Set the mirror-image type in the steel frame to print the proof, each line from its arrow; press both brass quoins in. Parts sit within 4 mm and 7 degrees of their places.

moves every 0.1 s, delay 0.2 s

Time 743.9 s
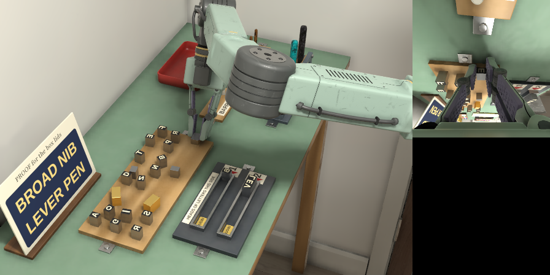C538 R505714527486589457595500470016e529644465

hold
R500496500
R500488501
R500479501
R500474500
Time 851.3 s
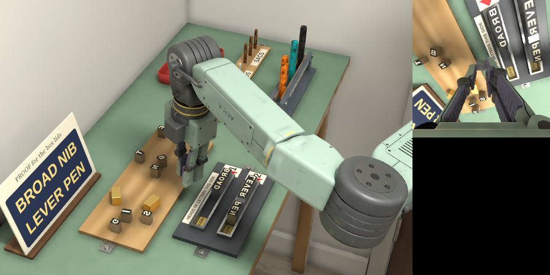C538 R504703478493600504580508440016e564652404

R513511494500486499500
R504514499500495500500
R500510501
hold
hold
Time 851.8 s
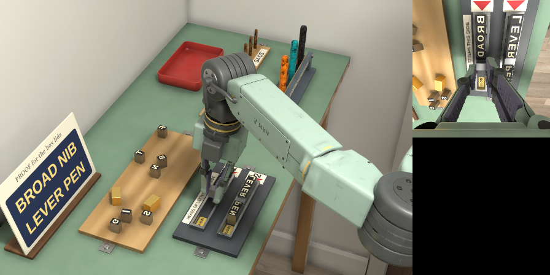C538 R512708474492600503592509462016e571653400

R500500500
R500502501
R500505502
R500506502
R500506501
R500505501
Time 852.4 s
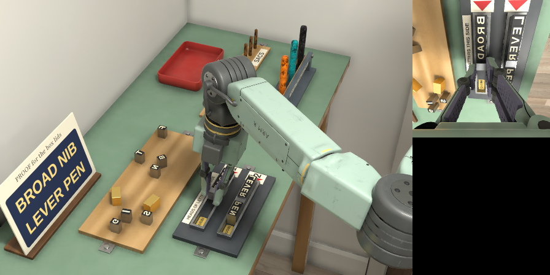C538 R512709475491600503592509462016e571654400

R500504501
R501503502
R501501502
hold
hold
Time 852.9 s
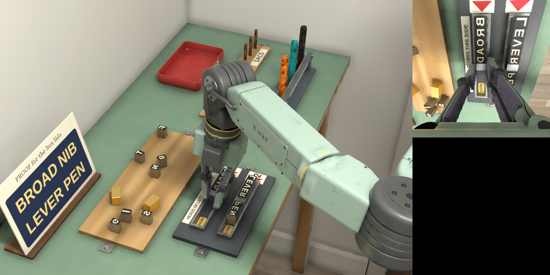C538 R512711476491600503592509462016e570655400

R500500500500500500510
R500500500500500500507
hold
hold
R500499500
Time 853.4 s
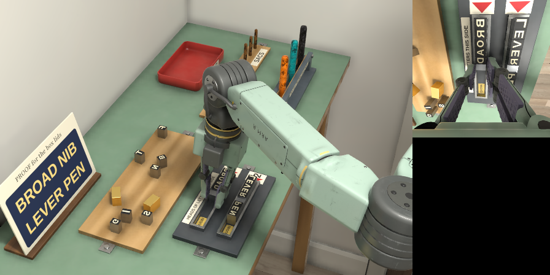C538 R512711476491600503592509462023e570655400

R500494500
R499487501
R492482505500500499500
R482482511500500498500
R468489520499500497500
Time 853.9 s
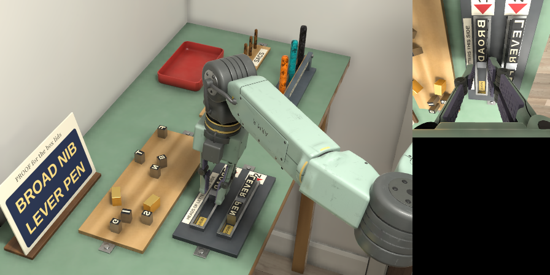C538 R512708476491600503592509462023e570653401

R457496526498500497500
R450500531498500496500
R452501529498500496500
R461503523
R473505516499500499500
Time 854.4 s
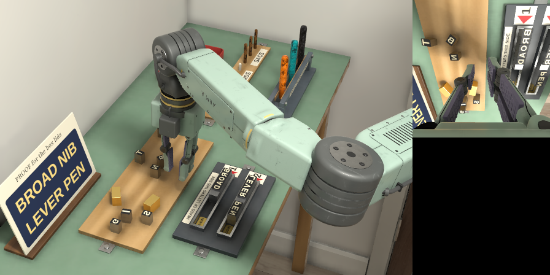C538 R492704488498600501592502461023e553650415

R487505507
hold
hold
hold
R500505500
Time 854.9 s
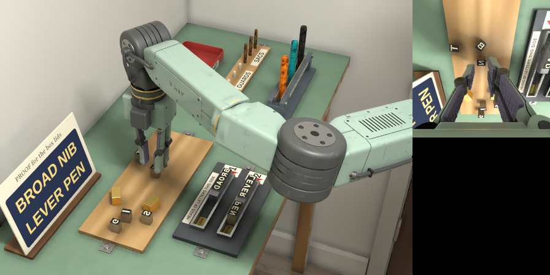C538 R483705493500600500592500461023e543650426

R500509500
R500513500
R500513500
R500509500
R500503500500500500490
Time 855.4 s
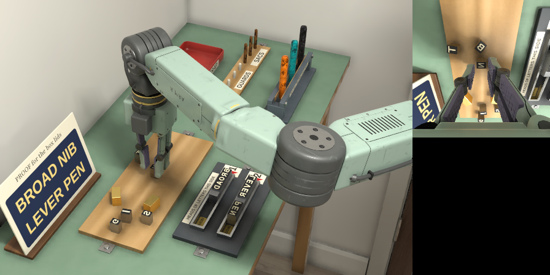C538 R483710493500600500592500461023e543652426

R500500500
hold
hold
hold
hold
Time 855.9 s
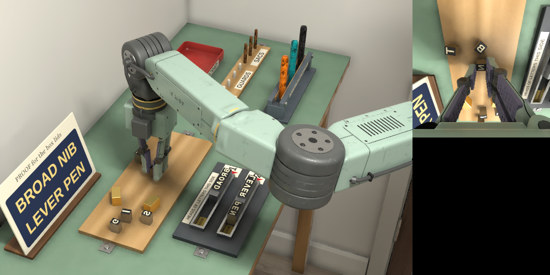C538 R483711493500600500592500461016e543653425

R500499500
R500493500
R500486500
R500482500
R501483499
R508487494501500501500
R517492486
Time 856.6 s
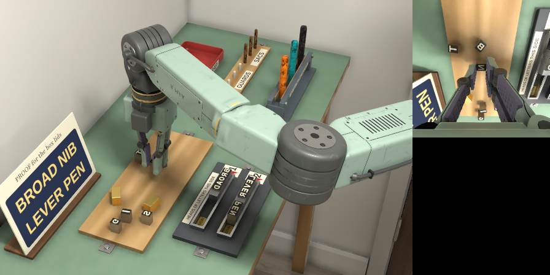C538 R483705493500600500592500461016e543650426

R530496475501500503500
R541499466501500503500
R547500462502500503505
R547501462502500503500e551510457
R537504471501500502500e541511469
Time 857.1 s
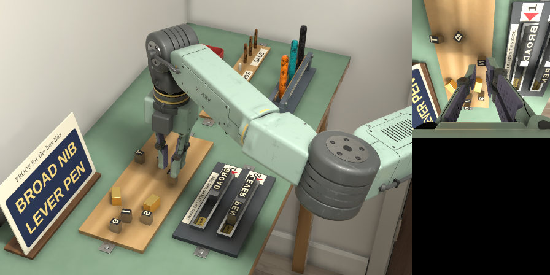C538 R497702482495600501592505461017e560649409

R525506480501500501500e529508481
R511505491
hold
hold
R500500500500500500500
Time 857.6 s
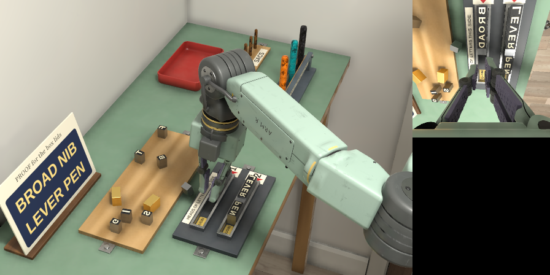C538 R510704471491600504592510462012e573652399

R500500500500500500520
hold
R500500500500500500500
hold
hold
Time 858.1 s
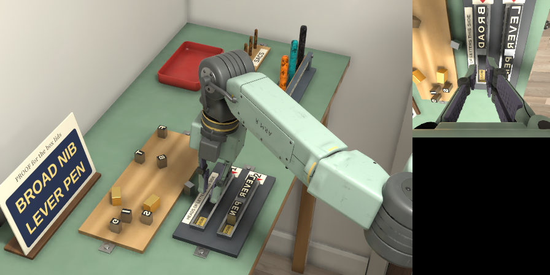C538 R510704471491600504592509462019e573652399

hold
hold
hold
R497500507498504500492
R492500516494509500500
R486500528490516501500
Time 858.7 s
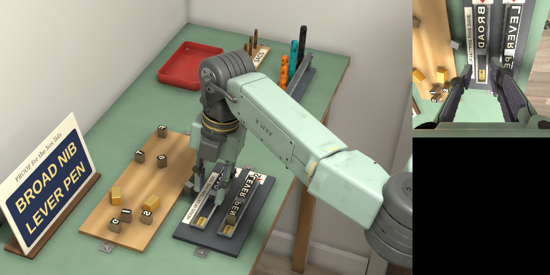C538 R510704471491600504592510461032e573652399

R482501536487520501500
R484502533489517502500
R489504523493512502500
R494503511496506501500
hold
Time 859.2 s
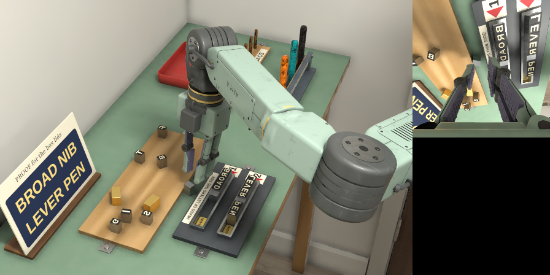C538 R503704486489599489578502437024e556646413

hold
hold
R501501499501501500500
R500503500
R500505500500501500500
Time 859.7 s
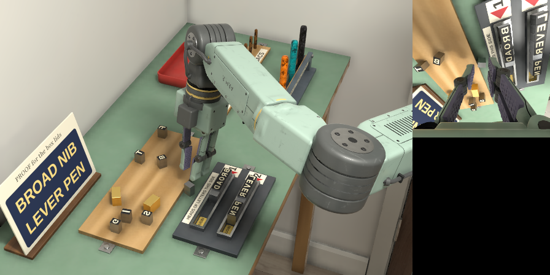C538 R502705488488598487575501434024e553645416

R500506500500501500500
R501507499500502500500
R500507499
R500506500500501500500
R500505500
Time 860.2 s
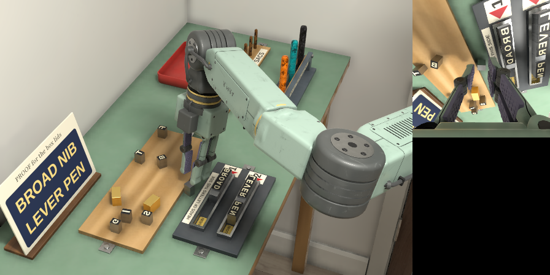C538 R502708487488598488573501432024e553647415

R500506500
R500506500
R500506500
R500505500
R500505500
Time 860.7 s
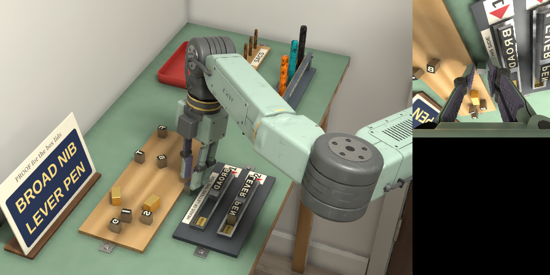C538 R502711487488598488573501432024e553648415

R500505500
R500504500
R500502500
hold
hold
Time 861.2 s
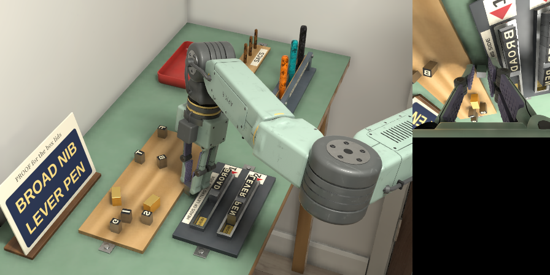C538 R502713487488598488573501432024e552649415

R500500500500500500487
hold
hold
hold
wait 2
R500500500500500500494
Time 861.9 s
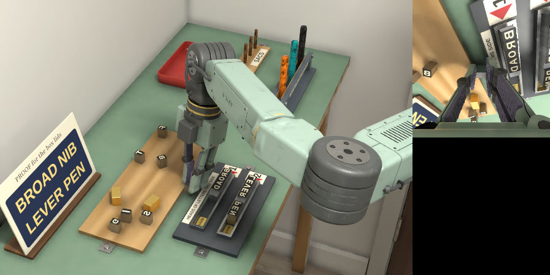C538 R502713487488598488573501432016e552650415

hold
R500496500
R500488500
R500477500
R500467500
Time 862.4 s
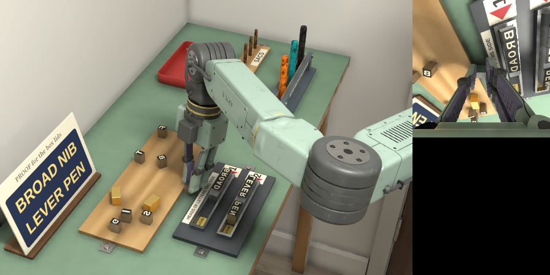C538 R502713487488598488573501432016e553649415

R500468501501499499500
R501482505504497497500
R500497510508494493500
R500502516513490489500
R500502520517487487500
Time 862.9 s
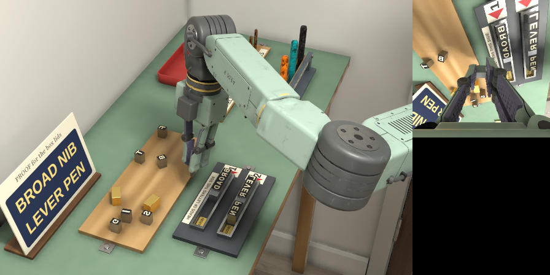C538 R502700488489599490574501433016e554644416

R501502522519485487500
R500501521519485488500
R500501521520486489500
R500501522521486490500
R500501523522485491500
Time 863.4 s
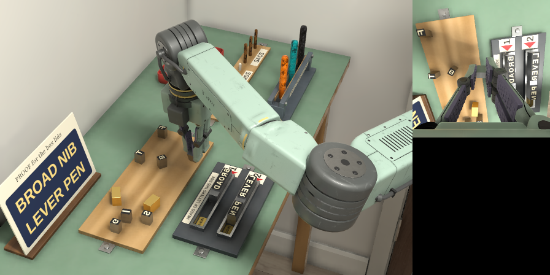C538 R503701498509598518588501452016e551654415

R499501522523485493500
R499501521523486494500
R499501521522486495500
R499500522522486496500
R499500519521487497500
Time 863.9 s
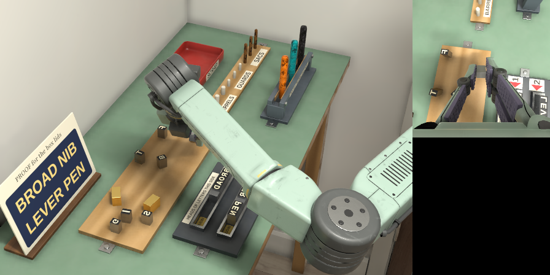C538 R502702509513581557597501476016e555672410

R500500513516491498500
R500504508510494499500
R500513504
R500520502
R500520500
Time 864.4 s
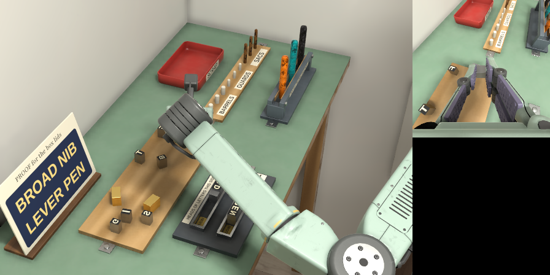C538 R502702517503559581600501496016e563690408

R500515499
hold
R500502500
hold
hold
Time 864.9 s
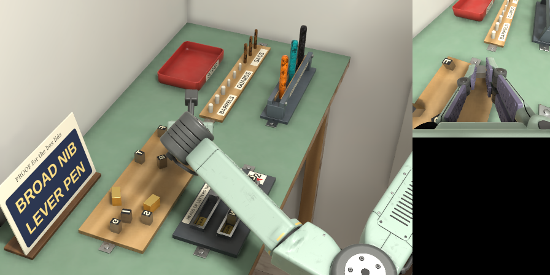C538 R502710518503558581600501496016e565694408

R500501500
R500502500
R499503500
R499503500
R500503500
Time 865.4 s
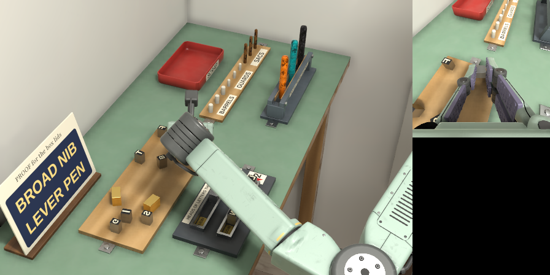C538 R502711518503559581600501496016e565694408

hold
hold
R500501500500500500510
R500501500500500500509
hold
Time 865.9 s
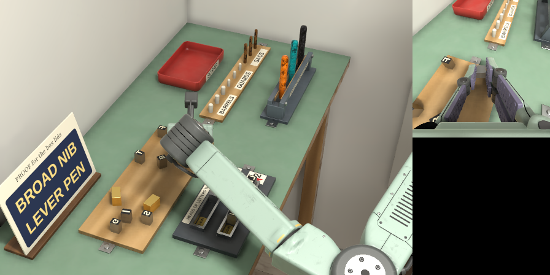C538 R502711518503558581600501496016e565695408

hold
hold
hold
R500496499
R500486496
R500477494
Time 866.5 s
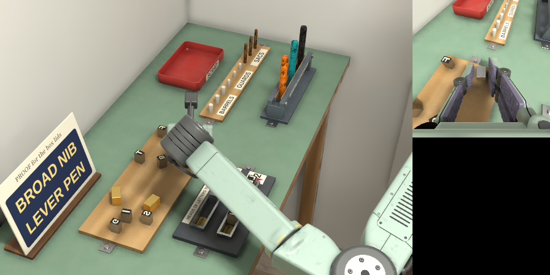C538 R502712518503558581600501496025e565695408

R500472496
R500476499498500500500
R500488501495500500500
R500498501490500500500
R500503502484500501500
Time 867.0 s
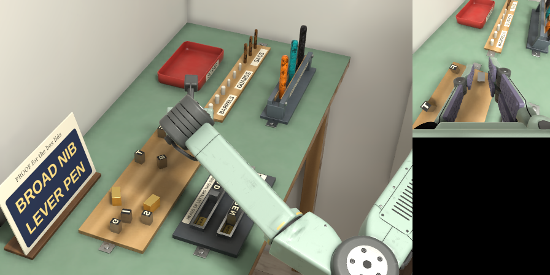C538 R501701516502560580600501496025e564689407

R500504503479500501500
R501504502477500501500
R500503502477500501500
R500503502477500501500
R500504502478499501500
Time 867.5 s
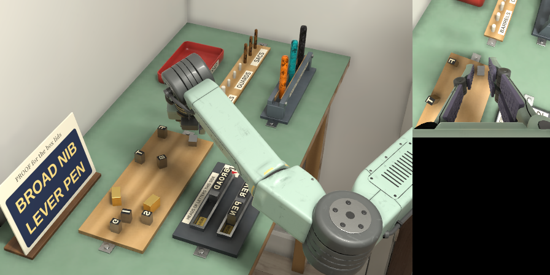C538 R502702517502585553600501496025e553666412

R500503501477499501500
R500503501477500501500
R500503502478500501500
R500503502480500501500
R500502502485500501500
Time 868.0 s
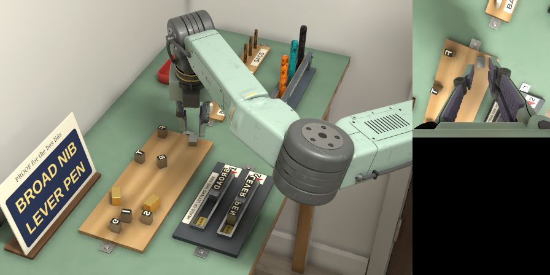C538 R502704518500598520600501496025e545649424

R500500501491500501500
R500500500496500500500
hold
hold
R500500503496501500500
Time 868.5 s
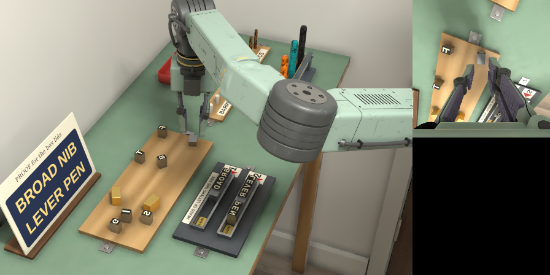C538 R502704519499600500600501496025e539641436

R501500506491501501500
R501501512484503501500
R501501514480503501500
R501500513482503502500
R501499509488502502500
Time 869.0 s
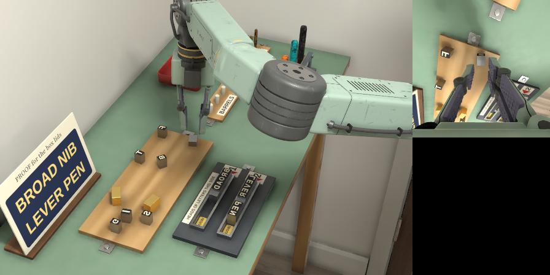C538 R502705522499599485600500493025e536638444

R500499504494501501500
hold
hold
hold
R500501500500500500500
